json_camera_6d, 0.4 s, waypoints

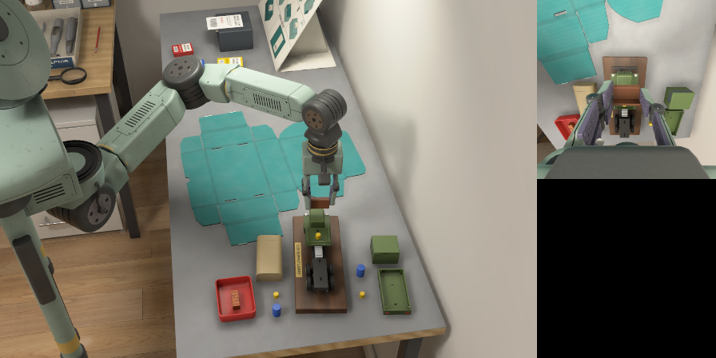R 116 41 1469, 2 72 70, 100 -1 -1, 42. Base. Camera 1183, -2 -72 -69
{"arm": {"position": [0.116, 0.041, 1.469], "rotation": [0.000, -0.697, 0.717, 1.000, -0.014, -0.013], "gripper": 0.042}, "base": [0.000, 0.000, 0.000]}

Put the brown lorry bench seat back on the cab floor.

{"arm": {"position": [0.111, 0.094, 1.441], "rotation": [0.001, -0.694, 0.720, 1.000, -0.013, -0.013], "gripper": 0.036}, "base": [0.000, 0.000, 0.000]}
